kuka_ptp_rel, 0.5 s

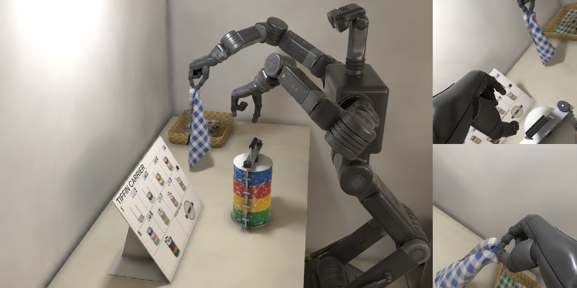R joints 122 34 -104 97 70 -72 72, 574 -127 357, 19 -1 -98, 98 -7 19, 0, tips 17 39 123, 20 53 124, 6 45 63, -11 43 56, -22 42 51. L joints 136 71 -99 125 101 -71 30, 380 224 383, 8 -4 -100, -88 47 -9, 36, tips 15 -11 124, 15 -82 126, 7 -43 74, -10 -40 66, -22 -39 60. Torso joints 300. Base. Camera 369 1591 954, 7 -89 -44, -100 -7 0

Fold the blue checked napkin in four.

R: PTP_REL {A1 4.89, A2 1.86, A3 2.83, A4 -1.29, A5 4.66, A6 -4.20, A7 -4.57}
L: PTP_REL {A1 -0.23, A2 0.08, A3 -0.17, A4 0.14, A5 -0.24, A6 0.23, A7 0.03}
SET_torso({t1 1.7})
